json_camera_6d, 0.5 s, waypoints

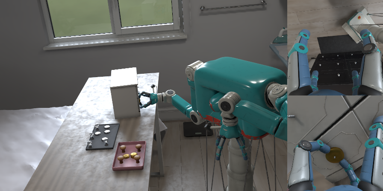R -32 32 2336, -99 12 -1, 10 87 49, 32, tips 0 -23 111, 93 0 112, 0 22 110, -94 0 111. L 352 221 1412, 12 91 40, -57 -26 78, 126, tips 0 73 123, 73 0 123, 0 -73 123, -73 0 123. Base. Camera 1065, -11 -91 -41
{"right": {"position": [-0.032, 0.032, 2.336], "rotation": [-0.068, -0.488, 0.870, 0.096, 0.865, 0.492], "gripper": 0.032, "thumb": [0.000, -0.023, 0.111], "index": [0.093, 0.000, 0.112], "middle": [0.000, 0.022, 0.110], "ring": [-0.094, 0.000, 0.111]}, "left": {"position": [0.352, 0.221, 1.412], "rotation": [-0.811, 0.321, -0.489, -0.572, -0.263, 0.777], "gripper": 0.126, "thumb": [0.000, 0.073, 0.123], "index": [0.073, 0.000, 0.123], "middle": [0.000, -0.073, 0.123], "ring": [-0.073, 0.000, 0.123]}, "base": [0.000, 0.000, 0.000]}

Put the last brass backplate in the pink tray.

{"right": {"position": [-0.025, 0.031, 2.336], "rotation": [-0.069, -0.487, 0.871, 0.095, 0.865, 0.492], "gripper": 0.016, "thumb": [0.000, -0.010, 0.103], "index": [0.086, 0.000, 0.116], "middle": [0.000, 0.002, 0.098], "ring": [-0.086, 0.000, 0.117]}, "left": {"position": [0.352, 0.221, 1.412], "rotation": [-0.811, 0.321, -0.489, -0.572, -0.263, 0.777], "gripper": 0.126, "thumb": [0.000, 0.073, 0.123], "index": [0.073, 0.000, 0.123], "middle": [0.000, -0.073, 0.123], "ring": [-0.073, 0.000, 0.123]}, "base": [0.000, 0.000, 0.000]}
